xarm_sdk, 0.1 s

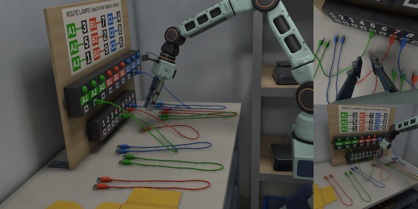R 632 -27 116, 36 26 -90, 59 -80 0, 27. Base. Camera 145 1249 570, 32 -89 -32, -95 -31 -7
arm.set_servo_cartesian([631.7, -27.0, 115.6, 179.7, -26.0, 36.5])
arm.set_gripper_position(167)
base.move(0.0, 0.0, 0.0)

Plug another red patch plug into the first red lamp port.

arm.set_servo_cartesian([628.2, -51.9, 93.6, 179.9, -24.2, 39.9])
